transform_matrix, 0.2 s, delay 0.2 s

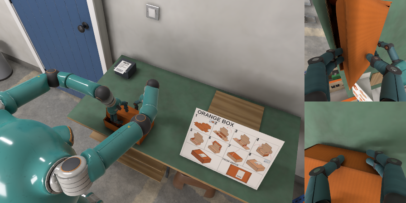R 589 -132 59, -17 20 -97, 18 -96 -23, 53, tips 0 -35 146, 12 35 146, -12 35 147. L 462 -91 142, 26 -20 -94, 96 2 27, 54, tips 0 35 145, 12 -37 147, -12 -35 147. Base. Camera -48 -593 1161, 53 32 -79, 53 -85 1
right matrix: 0.969 0.181 -0.168 0.589 0.212 -0.957 0.196 -0.132 -0.126 -0.225 -0.966 0.059; gripper: 0.053; thumb: 0.000 -0.035 0.146; index: 0.012 0.035 0.146; middle: -0.012 0.035 0.147
left matrix: 0.031 0.964 0.265 0.462 0.980 0.022 -0.195 -0.091 -0.194 0.266 -0.944 0.142; gripper: 0.054; thumb: 0.000 0.035 0.145; index: 0.012 -0.037 0.147; middle: -0.012 -0.035 0.147
base: 0.000 0.000 0.000

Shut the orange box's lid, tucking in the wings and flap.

right matrix: 0.969 0.181 -0.170 0.588 0.213 -0.957 0.196 -0.132 -0.128 -0.226 -0.966 0.059; index: 0.012 0.035 0.147
left matrix: 0.032 0.964 0.265 0.465 0.981 0.021 -0.194 -0.091 -0.193 0.266 -0.944 0.135; gripper: 0.051; thumb: 0.000 0.036 0.145; index: 0.012 -0.031 0.147
